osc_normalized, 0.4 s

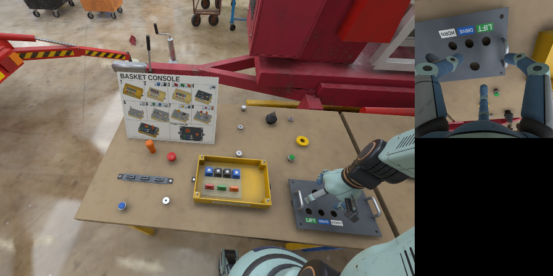R 256 -147 108, 0 1 -100, 61 80 1, 81, tips 0 -49 146, 42 24 147, -42 24 146. Base. Camera 41 217 701, 57 5 -82, 10 -100 0

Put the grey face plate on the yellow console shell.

[-0.017, -0.158, -0.203, 0.003, 0.007, 0.173, -0.15, 0.000, 0.000, 0.000, 0.000, 0.000, 0.000, 0.000, 0.000, 0.000, 0.000, 0.000, 0.000]
